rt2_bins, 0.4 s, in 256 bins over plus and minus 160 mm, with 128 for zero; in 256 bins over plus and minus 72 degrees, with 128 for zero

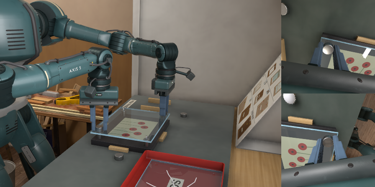R 431 -91 69, -1 0 -100, -93 -37 1, 24. L 581 119 68, 0 1 -100, 0 -100 -1, 24. Base. Camera 810 -882 431, -29 91 -28, 95 31 2

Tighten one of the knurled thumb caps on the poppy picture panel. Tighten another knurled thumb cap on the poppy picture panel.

0 128 128 128 129 128 114 255 128 128 128 128 128 114 255 128 128 128
